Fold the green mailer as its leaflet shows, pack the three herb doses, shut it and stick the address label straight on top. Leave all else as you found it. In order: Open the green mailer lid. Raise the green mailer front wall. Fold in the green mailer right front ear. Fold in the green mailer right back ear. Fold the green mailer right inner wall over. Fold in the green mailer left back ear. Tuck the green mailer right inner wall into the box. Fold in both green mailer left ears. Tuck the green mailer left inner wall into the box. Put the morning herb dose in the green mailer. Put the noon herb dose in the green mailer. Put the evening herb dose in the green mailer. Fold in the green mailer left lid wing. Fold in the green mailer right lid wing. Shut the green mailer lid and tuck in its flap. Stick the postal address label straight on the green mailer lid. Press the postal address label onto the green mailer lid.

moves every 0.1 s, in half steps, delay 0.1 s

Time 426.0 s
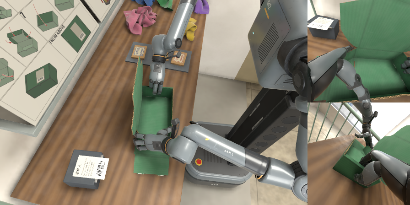C556 R508689396493598481487481403008t517534623i525559624m506559624r486543555e555598489 L503688341509569572596475512096t517537606i532370606m506369607r480370604e607641282

Rt500505499 Li500503502
Rt501511497i500497499m500496498r500499504
Rt502519493i499493497m500492496r500499503
Rt502520493i499493497r500500502
R500542503i499493498m500492497r500500501 Li500504502
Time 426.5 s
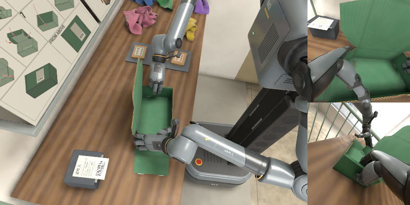C556 R508689396492598481487480403005t517536622i524557623m506558623r486542556e555598489 L503688341509569572596475512096t517537606i532370606m506369607r479369604e607641282

Lt491492504
Rr500500501
Rm500492496
Li500503503
Rt502518494i500495498m500493497r500500501
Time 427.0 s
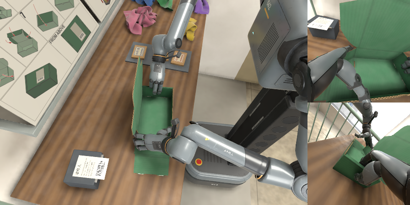C556 R508689396492598481487481403005t517536622i524556623m506558623r486543556e555598489 L503688341509569572596475512096t517537606i532370606m506369607r479369604e607641282

R500544503506502485500t502515494i500496498m500494497 Lr500501501
R499544502510502483500t501513496i500497499m500495498
R499546502513502482500t501511496i500498499m500496498
R499548502511502481500
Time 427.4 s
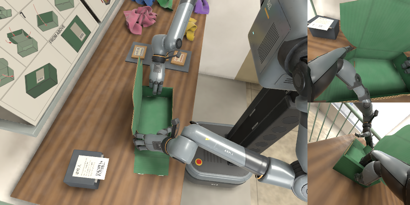C556 R508689396494599485486484402005t517535623i524557623m506558623r486543555e553596487 L503688341509569572596475512096t517537606i532370606m506369607r480370604e607641282

R499550502511502481500t501510497m500497499r500500502 Li500504503r500500499
R500550503511502481500i500499500 L494522498
R500550503509502481500t501510497m500498499 Lt490492504
hold
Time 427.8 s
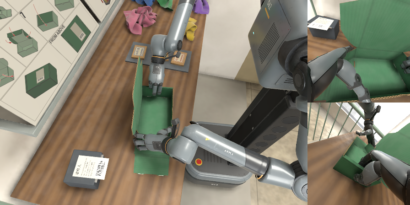C556 R508689395496599490486490401006t517534623i524556623m506557623r486542553e551595486 L503688341509569572596475512096t517537606i532370606m506369607r480370604e607641282

R501550506t501510497 Li500504502
hold
Rm500499500
L494520498
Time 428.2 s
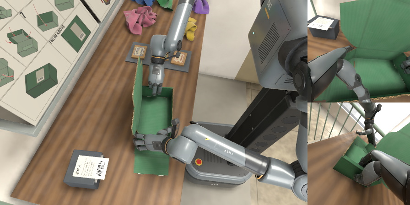C556 R507689395497600492486491401006t517534623i524556623m506557623r486542553e550595485 L503688341509569572596475512096t517537606i532370606m506369607r480370604e607641282

L492518497i499504503
L490518497
L488516499
L490516497
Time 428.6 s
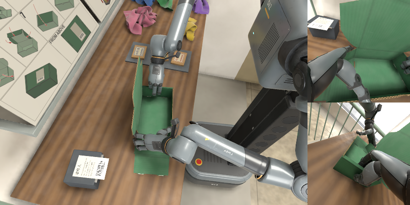C556 R507689395497600492486491401006t517534623i524556623m506557623r486542553e550595485 L503688341509569572596475512096t517537606i532371607m506369607r480370604e607641282

Lt491492505
hold
hold
R503544510501502486500t500505499m500499500r500500502 Li500502501
R503538512498502486500t500501500m500499500r500500501 Li500501501
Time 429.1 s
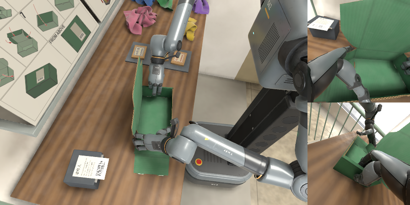C556 R507689395497600492486491401006t517534623i524556623m506557623r486542553e551595485 L502688341509569572596475512096t516537606i532372607m506369607r480370604e607641282

R504532515t500499500i500501500m500501500r500499500
R503526520498504486500t500498500i500502500m500502500r500499500
R504520522497504488500t500498500i500502500m500502500r500499500 L497518498i500500501
R504514525497504490500t500497500i500503500m500503500r500500499 L498518499i500499500
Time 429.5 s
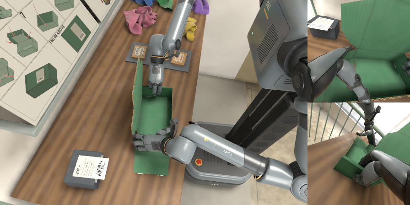C556 R508689396500599489486489402010t517532623i524558623m506559624r486543554e552596487 L502688341509568572596475512096t517537606i532372608m506369607r480370603e607641282

R502510524496504492500t500492500i501510501m500510500r500498503
R501508523495504494500t500491500i501515501m500515500r500498507 Li500500499r500499501
R501516518t500493500i501513500m500513500r500498507
R500526510498502496500i501505500m500505500r500499509
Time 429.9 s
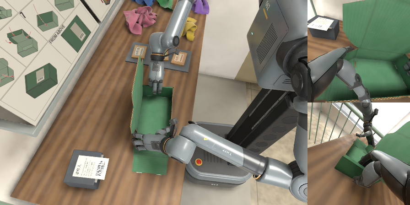C556 R509688399501599486485487402031t517523623i526571624m506572624r487541561e555597490 L502688341509569572596475512096t517537606i532371607m506369607r479369604e607641282

R501536506m500499500r500498508 L499518494t490492504
R501544506m500498501r500500507 L498518496r500501500
R500544503r500501506 L498518496
R500544500r500502505 L496518495
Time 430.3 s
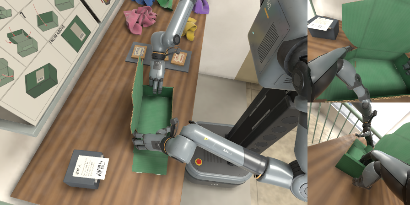C556 R509688400497599484485483403036t516521623i526573624m506573625r487539568e557598491 L502688341509569572596475512096t517537606i532370606m506369607r479369604e606641282

hold
hold
R500538497517498483500 L495518494
R498536496526498482500e459478465
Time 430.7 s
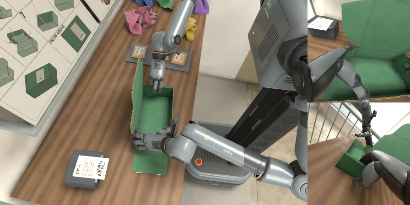C556 R509688400496598483485482403036t516521623i526573624m506574625r487539569e557598491 L503688341509569572596475512096t517537606i532370606m506369607r480369604e606641282

R499534494530498482500r500502503e457476461
R499534494531498481500m500499499
R501534496531500481500r500504504 L494518495
R501534498530500482500r500504504
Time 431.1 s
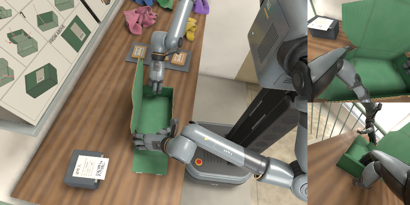C556 R508688400500600500485500401036t516521623i526573624m506573624r487538566e549590485 L503688341509569572596475512096t517537606i532370606m506369607r480369604e607641282

R503534500530498482500r500504505 Li500502501
R503534502529498484500 L495518496
R505534504519500487500r500503507 Li500501501
R505532506511500488500r500503507
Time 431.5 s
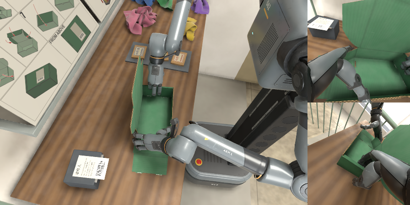C556 R508688399503599517485517403035t516521623i526573624m506573624r487540564e545588480 L502688341509569572596475512096t517537606i532371606m506369607r480369604e607641282

R506532509
Rr500503508 L495518496
R506532509503502490500t500502500i500499500m500498500r500500506
R506528509490502490500t500504500i500496500m500496500r500499504 Li500501501
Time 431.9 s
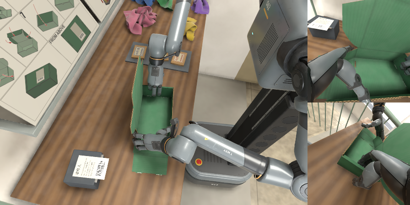C556 R508687399503598518486518403035t516521623i526573624m506573624r487541564e545588480 L502688341509569572596475512096t517537606i532370606m506369607r480369604e607641282

R509526509478504494500r500499503
R509522509471506496500t500503500i500496500m500497500 Li500501501
R510518510470506498500t500501500i500501500m500499500r500499501
R507516510471504499500t501505499i500499500m500498500r500499499
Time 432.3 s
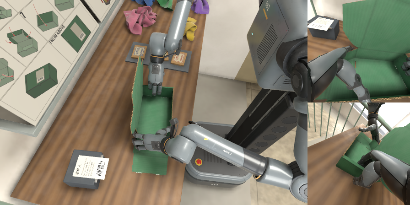C556 R508688398502600502484502401028t517525623i526569624m506569624r487541566e549591485 L502688341509569572596475512096t517537606i532371607m506369607r480370604e607642282

R505514506477504498500t501509498i500496499m500496499r500500497
R502514501487504498500t501510498m500495499 L499518494i500500501r500499499
R498512499i500496500r500500497 Lt491491505
R498510499t500504499i500497500m500495499r500500497
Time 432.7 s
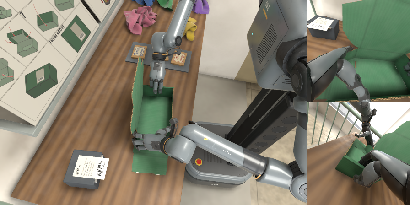C556 R509688398500599484482485403017t518533622i525566623m506567624r487542564e555596490 L502688341509569572596475512096t517537606i532370607m506369607r480370604e607641282

R498510499t500503500i500497500 Li500501500
R498510499t500503500i500497500m500496499r500500497e493500492
R498508499t500503500i500497500m500496499 Lr500500501
Rt500503499i500497499m500495499r500500497
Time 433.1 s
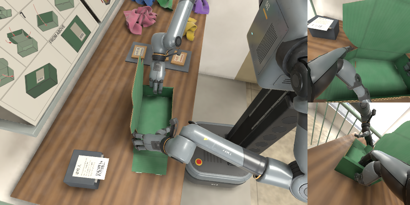C556 R509688397501599484482485403008t518538621i525562624m506563623r487542561e554595489 L502688341509569572596475512096t517537606i532370607m506369607r479369603e607641282

R500508500t500504499i500497499 Lr500501501
Rr500501498
R499508502r500501498 Lt490491505r500501500
Rt501505499i500499500r500500498
